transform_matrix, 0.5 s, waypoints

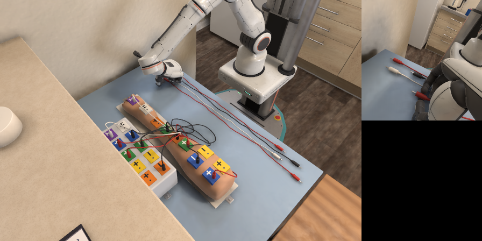R 466 -217 -3, 1 -27 -96, -100 -3 0, 7, tips 25 46 154, 25 88 156, 8 62 105, -14 57 94, -30 56 85. Base. Camera 1013 553 860, -39 -48 -79, -74 67 -3
matrix: 0.031 -0.999 0.009 0.466 -0.963 -0.032 -0.266 -0.217 0.266 -0.001 -0.964 -0.003; gripper: 0.007; thumb: 0.025 0.046 0.154; index: 0.025 0.088 0.156; middle: 0.008 0.062 0.105; ring: -0.014 0.057 0.094; little: -0.030 0.056 0.085
base: 0.000 0.000 0.000

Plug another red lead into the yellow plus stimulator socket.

matrix: 0.031 -0.999 0.009 0.466 -0.964 -0.032 -0.265 -0.217 0.265 -0.001 -0.964 -0.005; gripper: 0.000; thumb: 0.024 0.052 0.154; index: 0.026 0.080 0.157; little: -0.030 0.056 0.084
